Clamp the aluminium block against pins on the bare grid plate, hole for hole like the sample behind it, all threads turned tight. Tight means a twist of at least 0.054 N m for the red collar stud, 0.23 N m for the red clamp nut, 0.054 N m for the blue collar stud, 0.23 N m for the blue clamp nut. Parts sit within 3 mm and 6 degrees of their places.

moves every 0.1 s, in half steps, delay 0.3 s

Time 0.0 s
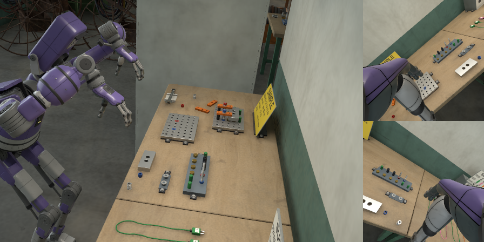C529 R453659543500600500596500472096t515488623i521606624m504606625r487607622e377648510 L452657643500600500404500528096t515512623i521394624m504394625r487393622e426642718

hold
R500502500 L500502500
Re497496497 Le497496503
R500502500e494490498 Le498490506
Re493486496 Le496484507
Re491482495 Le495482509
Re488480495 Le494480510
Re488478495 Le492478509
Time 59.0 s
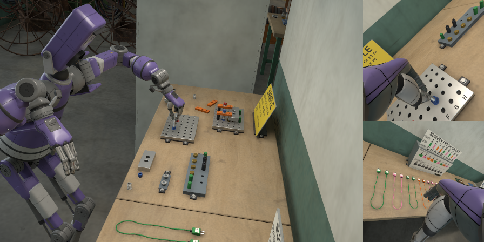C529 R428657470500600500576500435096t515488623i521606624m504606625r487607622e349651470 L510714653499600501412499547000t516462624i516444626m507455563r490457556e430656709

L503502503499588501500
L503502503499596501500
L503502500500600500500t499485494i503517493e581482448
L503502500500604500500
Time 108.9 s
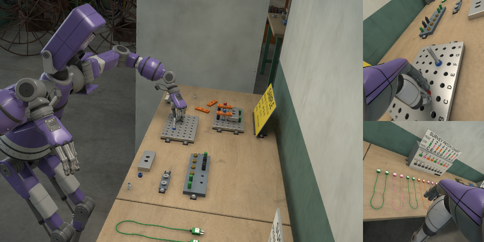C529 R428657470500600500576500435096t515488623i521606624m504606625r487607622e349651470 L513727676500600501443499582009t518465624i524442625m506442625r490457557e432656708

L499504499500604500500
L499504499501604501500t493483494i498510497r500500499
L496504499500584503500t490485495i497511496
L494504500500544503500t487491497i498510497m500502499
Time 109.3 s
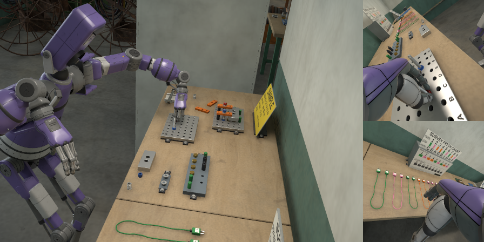C529 R428657470500600500576500435096t515488623i521606624m504606625r487607622e349651470 L514727676501600500523500597006t523463623i524441625m506444624r490457557e455657693

Lt487497499i498507498m501498501r500500501
L496504502500504500500t487498500m501496501r500501503
hold
Lm501497501r500501504
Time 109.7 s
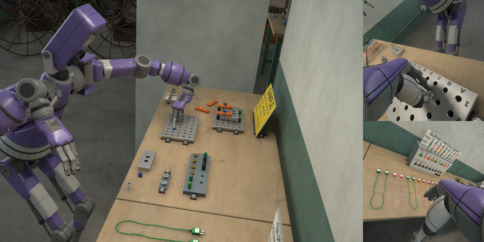C529 R428657470500600500576500435096t515488623i521606624m504606625r487607622e349651470 L514727676500600500556500583004t525462623i524440626m505446624r490457556e463659683

Lt495498499i500502499m500501499r500500501
L501506499t503499499i501497501m499504499r500499498
Lt504500499i501496501m499503499
Lt503501500i500496501m500501500
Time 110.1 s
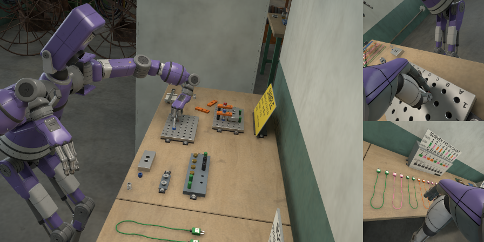C529 R427657470500600500576500435096t515488623i521606624m504606625r487607622e349651470 L513727676500600500557500582006t520463624i523443625m506441625r490458560e463659683

Lt501502500i500496500m500500499
Lt500502500i500496500m500499499
Lt496510501i500490500m500490500r500501503
Lt493512501i500488500m501487501r500501505
Lt493508501i500488500r500501505
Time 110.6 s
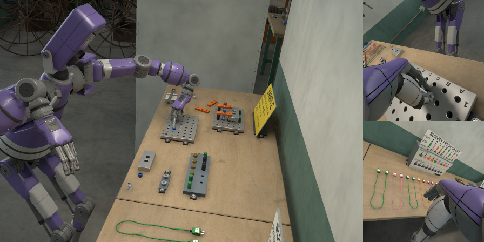C529 R428657470500600500576500435096t515488623i521606624m504606625r487607622e349651470 L513727676500600500558500582009t525465623i524440625m506442625r490457557e463659683

Lt493505500i500492500m500497500r500501505
L501500501t494504500m500501500r500501504
L501494501t495503500i500499500m500501500r500501503
L500488500t499500500i500503500
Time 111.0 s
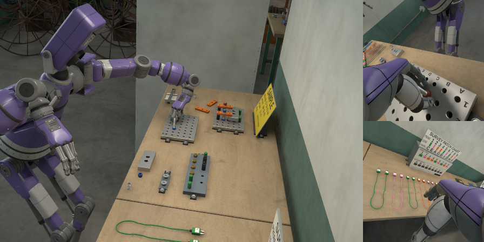C529 R428657470500600500576500435096t515488623i521606624m504606625r487607622e349651470 L513727676500600500558500582031t519474624i524427625m506429625r490459562e463659683

L499482499
L499484499500480500500i500504500
L500492500500442500500i500499500e458480551
L500498503500412500500t501492499i500502500m500504499r500500499e432482573
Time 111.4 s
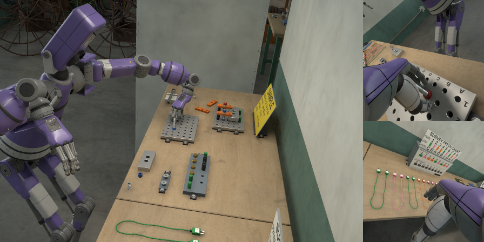C529 R428657470500600500576500435096t515488623i521606624m504606625r487607622e349651470 L513726676500600500558500582033t514477624i524427625m506431625r490460566e462658684

L499500501500400500500t501501500i500499500m500499500r500500501
L499500499500400500500t501494499i500504500m500503500r500500499
L500498500499400499500t500503501i500502501m500498501r500500501
L500486500499420499500
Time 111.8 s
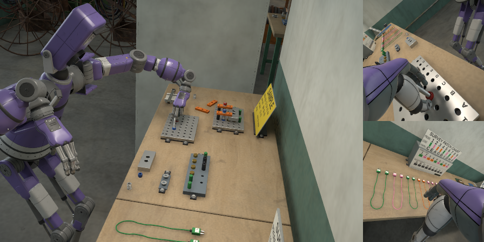C529 R428657470500600500576500435096t515488623i521606624m504606625r487607622e348651470 L513724676500600501523499597030t515474624i524428625m506431625r490460566e454655693

L500462500499456499500
L502438494
L506420484499496499500
L512426465500490500500
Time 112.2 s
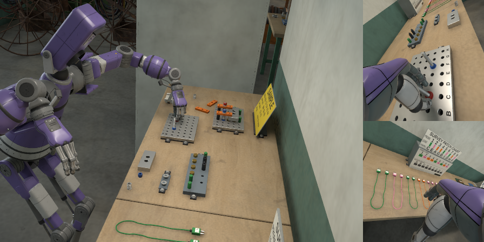C529 R428657470500600500576500435096t515488623i521606624m504606625r487607622e349651470 L513723676499600501454499589028t515474624i524431626m506431625r490460566e436655706

L522458439500478500500
L531484417500468500500
L533500406500464500500e536486484
L534504402500462500500e545482476
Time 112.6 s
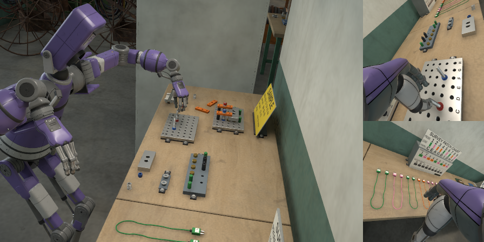C529 R428657470500600500576500435096t515488623i521606624m504606625r487607622e349651470 L515708672500600500446500584029t515475625i524431626m506431625r490460567e433654708

L535504400499462499500e555480468
L534506399499462499500e560478460
L535504400500462500500
L535504400500462500500
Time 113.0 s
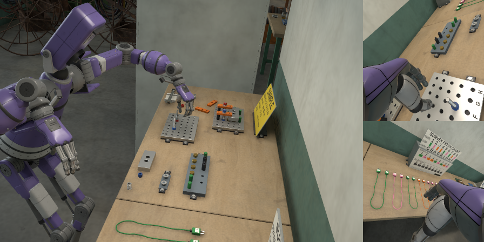C529 R428657470500600500576500435096t515488623i521606624m504606625r487607622e348651470 L523707650499600501424499565029t515475625i524431626m506431625r490460567e443650702

L535506400499462499500
L534506402499462499500
L535504400499462499500e568480405
L537504399500462500500
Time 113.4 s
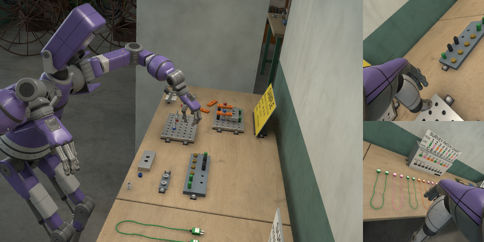C529 R428657470500600500576500435096t515488623i521606624m504606625r487607622e348651470 L529707630499600501411499545029t515475625i524431626m506431625r490460567e455646692

L537504402500462500500
L534506402499464499500
L534504402499464499500
L528512418500468500500e525508388
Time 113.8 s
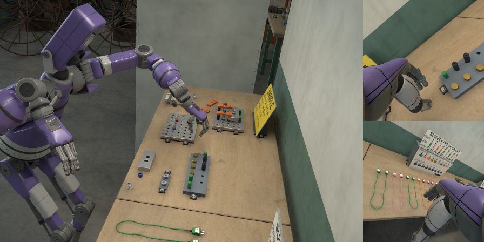C529 R428657470500600500576500435096t515488623i521606624m504606625r487607622e349651470 L538709606499600500401499514029t515475625i524431626m506431625r490460567e472643666

L517528448500480500500
L507530477501492499500
hold
L500504500499500499500
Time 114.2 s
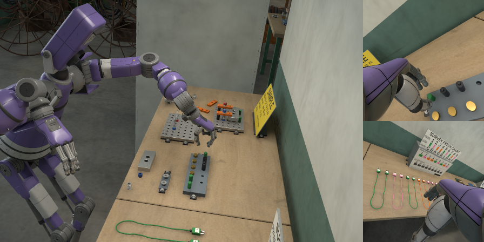C529 R428657470500600500576500435096t515488623i521606624m504606625r487607622e349651470 L544710588499600500400499491029t515475625i524431626m506431625r490460567e477644646

hold
hold
L505512488
L507524477
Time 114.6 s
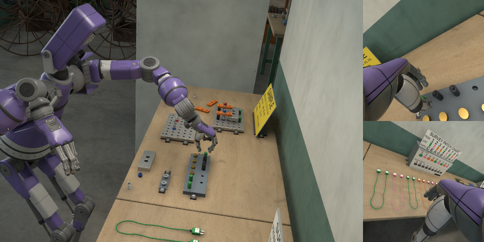C529 R428657470500600500576500435096t515488623i521606624m504606625r487607622e349651470 L545714585500600500401500488029t515475625i524431626m506431625r490460567e478647642

L504534480
L502538491
L501534499
L500524500
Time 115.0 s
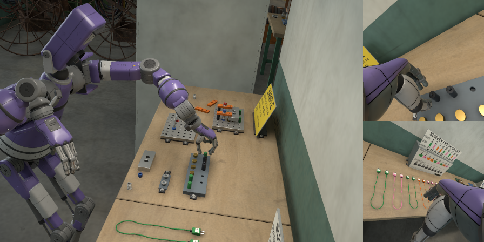C529 R428657470500600500576500435096t515488623i521606624m504606625r487607622e348651470 L546717582500600500401500488029t515475625i524431626m506431625r490460567e478649639

L500512500
hold
hold
Lt500497500i500505500m500503500
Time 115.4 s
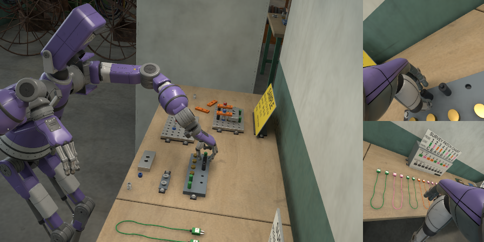C529 R428657470500600500576500435096t515488623i521606624m504606625r487607622e348651470 L546724581500600500401500488029t515475625i524431626m506431625r490460567e478653637

Lt500494500i500507500m500505500
Li500507499m500505500
Lt500495500i500507499m500505500
Lt500496500i500506500m500505500
Lt500496500i500505500m500505500
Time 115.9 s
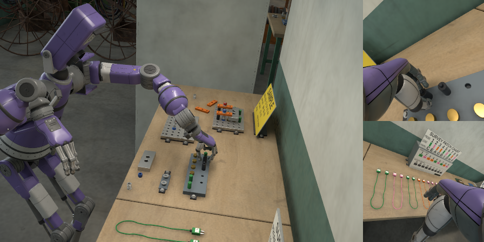C529 R428657470500600500576500435096t515488623i521606624m504606625r487607622e348651470 L546724581500600500401500488021t515471625i524436626m506434625r490460567e478653637

Lt500500499i500501500m500505500
Lt500498499i500502499m500501499
L500502500t500491497i499505498m500503498r500500498
Lt501485496i499507498m500504497r500500497
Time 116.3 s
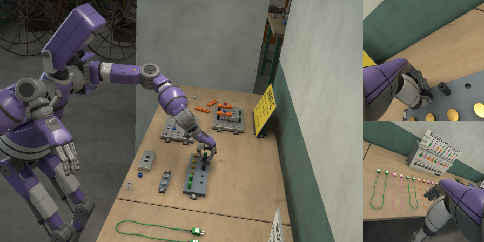C529 R428657470500600500576500435096t515488623i521606624m504606625r487607622e348651470 L546724581500600500401500488012t515468625i524442626m506440626r490460567e478653637

L500496500m500505498r500500497
L499474501t501488497r500500497
L495452509500498500500r500500497e499464513
L478454537500484500500m499506498r500500497e497462537
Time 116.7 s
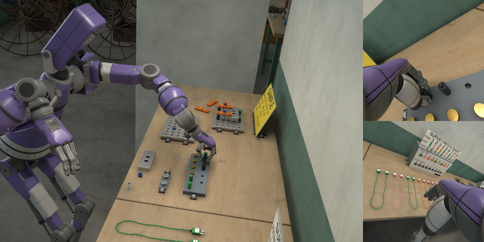C529 R428657470500600500576500435096t515488623i521606624m504606625r487607622e348651470 L546724581500600500401500488010t515466624i524443625m506440625r490460564e478653637

L459466568500472500500t501488496i498507497m499507497r500500497e494468561
L450476587500466500500t502486496i498508497r500499497e489470573
L446480594501462501500t502484495i498508497m500508496r500499497e484474572
L446484591501462501500e481482569
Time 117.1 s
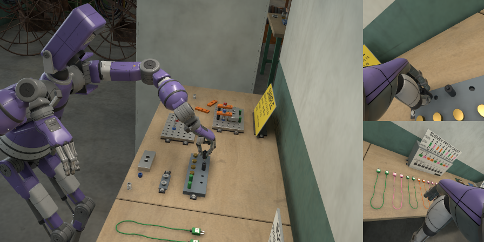C529 R428657470500600500576500435096t515488623i521606624m504606625r487607622e349651470 L543716587500600500402500480010t515466624i524443626m506440625r490460561e477646645

L446484591501462501500i498509497r500499498e477486571
L445486593501462501500e476488567
L446482591501462501500e473490567
L445484595500460503500r500499499e469496568
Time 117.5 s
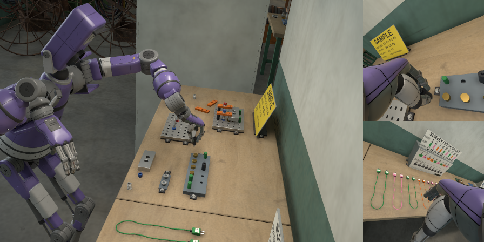C529 R428657470500600500576500435096t515488623i521606624m504606625r487607622e349651470 L531712607501600500411500453009t515466624i524443625m506440625r490459557e473642661

Re497498500 L446484591500462503500e464496564
L445484593501460501500e461498562
L443486594501460501500e457504563
L446486591501462501500e454506561
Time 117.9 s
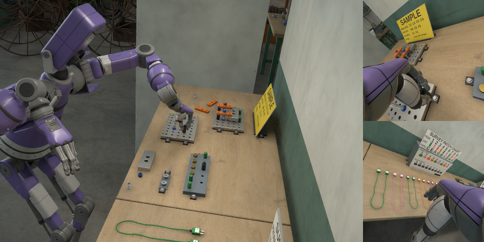C529 R428657470500600500576500435096t515488623i521606624m504606625r487607622e348651470 L521709624500600500426500433009t515466624i524443625m506440625r490458556e468641672

L450492587501464501500
L461522565501474501500
L478550540500484500500
L491564519
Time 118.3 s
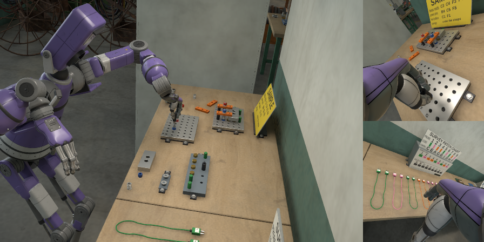C529 R428657470500600500576500435096t515488623i521606624m504606625r487607622e349651470 L509705645500600500449500414009t515466624i524443625m506440625r490457555e459641687

L498558506501498501500
L499534499
L499510499
hold
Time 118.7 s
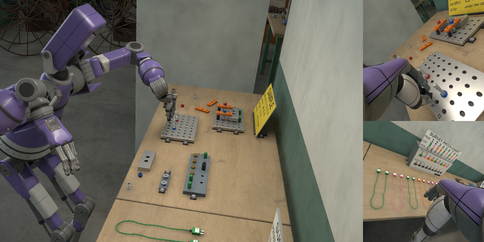C529 R428657470500600500576500435096t515488623i521606624m504606625r487607622e349651470 L503716655500600500461500408009t515466624i524443625m506440625r490457555e455647692

hold
L501506499
L503512497
L503514497
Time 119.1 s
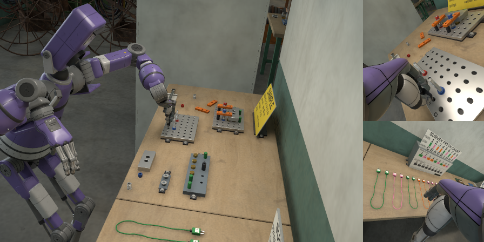C529 R428657470500600500576500435096t515488623i521606624m504606625r487607622e349651470 L503719655500600500461500408009t515466624i524443625m506440625r490457555e455648692

L503512500
L500514500
L500516500
L500510500
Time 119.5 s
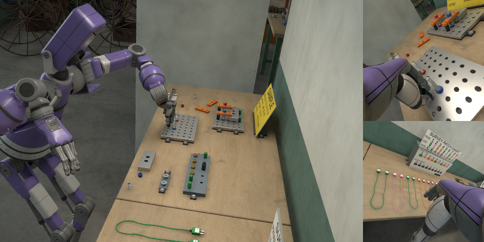C529 R428657470500600500576500435096t515488623i521606624m504606625r487607622e349651470 L503721654500600500461500408009t515466624i524443625m506440625r490457555e456648691

Le501494499
hold
hold
Lt502487496i498507498m500506498
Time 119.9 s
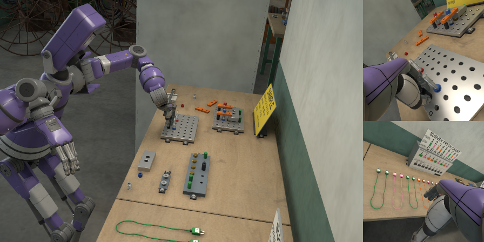C529 R428657470500600500576500435096t515488623i521606624m504606625r487607622e349651470 L503724654500600500461500408009t515466624i524444625m506440625r490457555e457649690

Lt501496499i499502499m500502499
Lt500501500i500499500m500499500
Lt500501500i500499500m500499500
Lt500502500i500498500m500498500
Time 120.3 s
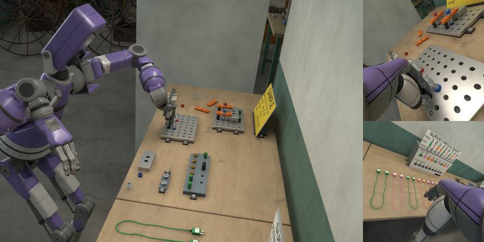C529 R428657470500600500576500435096t515488623i521606624m504606625r487607622e349651470 L503724654500600500461500408009t515466624i524443626m506440625r490457555e457648690

Lt500502500i500498500m500498500
Lt500505500i500493500m500494500r500501502
Lt500507500i500490500m500493500r500501505
Lr500502507
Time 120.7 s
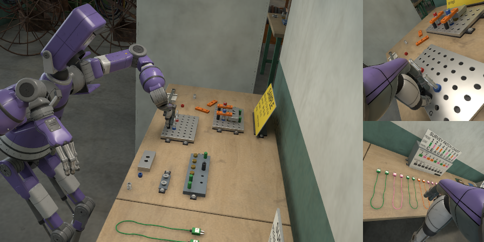C529 R428657470500600500576500435096t515488623i521606624m504606625r487607622e349651470 L503724654500600500461500408013t515468624i524442626m506438625r490457555e457648690

Lr500502506
Lr500501505
hold
Lr500500502
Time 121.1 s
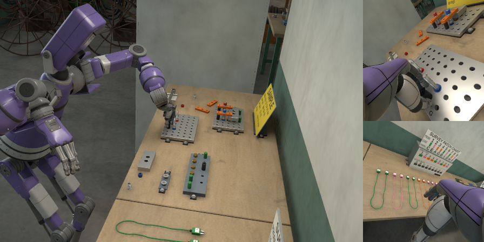C529 R428657470500600500576500435096t515488623i521606624m504606625r487607622e349651470 L503724654500600500461500408028t515475625i524432626m506431625r490459560e457648690

hold
L500496500r500500501
L500474500
L501446499
L505424488500502500500
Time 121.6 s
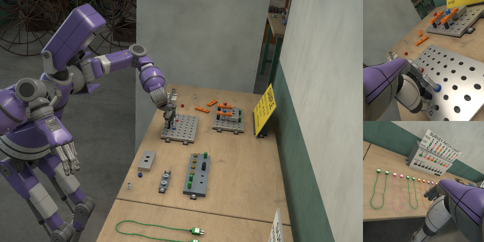C529 R428657470500600500576500435096t515488623i521606624m504606625r487607622e349651470 L503724654500600500461500408030t515476624i524431626m506431625r490460566e457648690

L514418472500506500500
L529444440500516500500e529466461
L543478415500524500500e547468438
L548498404500528500500
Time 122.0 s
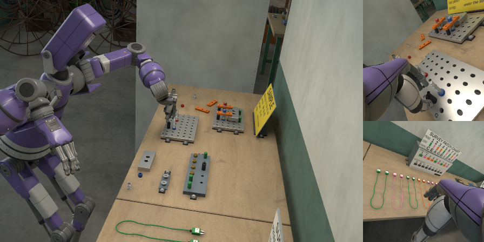C529 R428657470500600500576500435096t515488623i521606624m504606625r487607622e349651470 L504713653500600500460500408030t515476624i524431626m506431625r490460566e455646691

L549506399500528500500
L548508401500528500500
L549504402499528499500
L548506404499528499500e532496422
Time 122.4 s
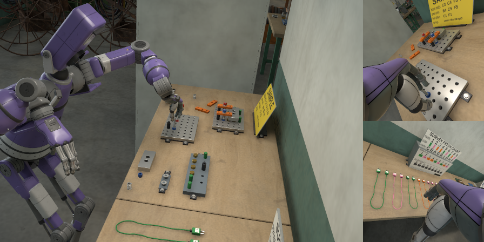C529 R428657470500600500576500435096t515488623i521606624m504606625r487607622e349651470 L513706634500600500444500417030t515476624i524431626m506431625r490460566e466640676

L548506404499528499500
L548504404499526499500
L548506404499526499500
L549506402499528499500
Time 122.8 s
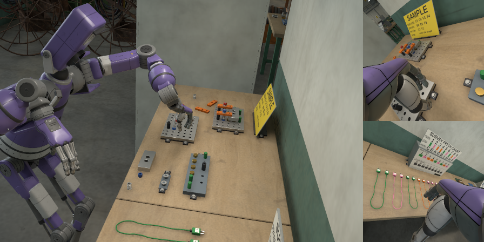C529 R428657470500600500576500435096t515488623i521606624m504606625r487607622e349651470 L524707612499600500428500431030t515476624i524431626m506431625r490460566e474639658

L548506404499528499500e509510417
L548506404499528499500
L546508409500526497500
L533522439500518497500
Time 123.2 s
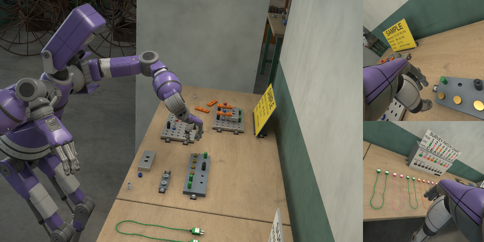C529 R428657470500600500576500435096t515488623i521606624m504606625r487607622e349651470 L534708591499600500415499447030t515476624i524431626m506431625r490460566e477642639

L519532466499510499500
L508524488
hold
L501500501
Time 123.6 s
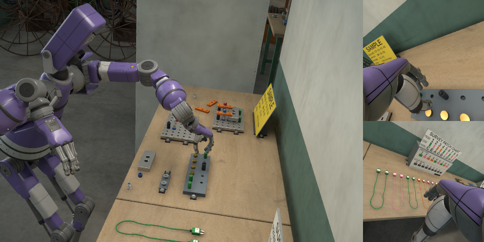C529 R428657470500600500576500435096t515488623i521606624m504606625r487607622e349651470 L542711575499600500408500461030t515476624i524431626m506431625r490460566e477647627

hold
L503502500
L506512490
L510524480501500499500
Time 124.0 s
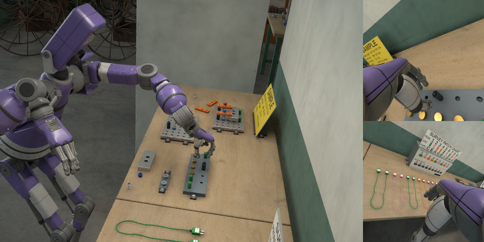C529 R428657470500600500576500435096t515488623i521606624m504606625r487607622e349651470 L543714573500600500407500462030t515476624i524431626m506431625r490460566e477649625

L509536484
L505540494
L501534499
L500524500
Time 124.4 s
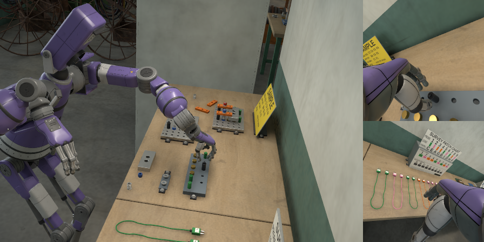C529 R428657470500600500576500435096t515488623i521606624m504606625r487607622e349651470 L545717570500600500407500462030t515476624i524431626m506431625r490460566e477651621

L499514501
hold
hold
Lt500497500i499504500m500503500
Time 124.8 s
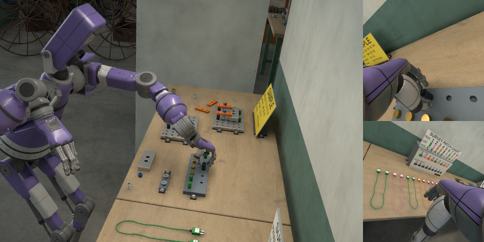C529 R428657470500600500576500435096t515488623i521606624m504606625r487607622e349651470 L545724570500600500407500462030t515476624i524431626m506431625r490460566e476656619

Lt500495500i499506500m500505500
Lt500495500i500506500
Lt500495500i500506500m500505500
Lt500496500i500506500m500505500
Lt500496500i500506500m500505500
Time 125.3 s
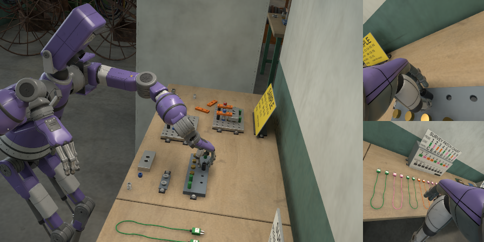C529 R428657470500600500576500435096t515488623i521606624m504606625r487607622e349651470 L545724570500600500407500462025t515473624i523434626m506433625r490460566e476656619

Lt500495500i500507500m500505500
Lt500500499i500501499m500505500
Lt500498500i499504499m500501500
Lt501490497i499506498m500502498r500500499
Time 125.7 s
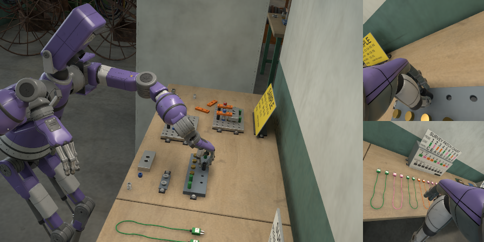C529 R428657470500600500576500435096t515488623i521606624m504606625r487607622e349651470 L545724570500600500407500462014t515469625i524441626m506440625r490460566e476656619

Lt502483495i499508497m500504497r500500497
Lt502482494i498509497m500506497
L500496500m500507497r500500497
L500476503r500500497
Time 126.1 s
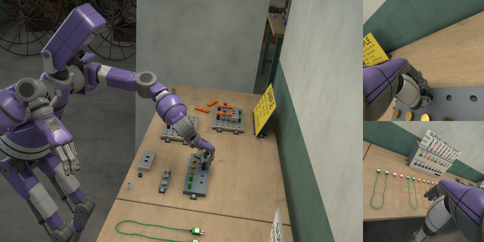C529 R428657470500600500576500435096t515488623i521606624m504606625r487607622e349651470 L545724570500600500407500462011t514468625i524443626m506442625r490460566e476656619

L498454509500498500500t502487497m500506498e502466515
L486444533500492500500t502488497i498508497r500500497e507452541
L478446561500486500500t502487496i498509497e507454570
L471462584499482501500t503484495m499507497r500499497e505460588
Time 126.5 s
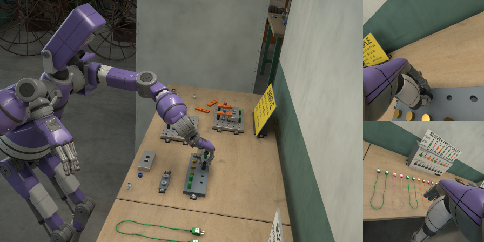C529 R428657470500600500576500435096t515488623i521606624m504606625r487607622e349651470 L545722570501600500407501462009t514467624i524443626m506442625r490460562e476655619

L466478593499482501500t503483494i498510496m499507496e501470589
L463488596501480501500t503482494m500508496r500499498e494476588
L466488596501480501500r500499498e491480580
L465488597500480503500m500507497e485484583
